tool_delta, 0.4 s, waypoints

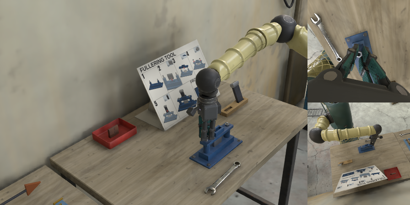R 158 870 1238, 0 100 0, -21 0 98, 12. Base. Camera 988, -3 50 86, 100 5 0

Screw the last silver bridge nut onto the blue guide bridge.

R500502507500500500494 B500500500
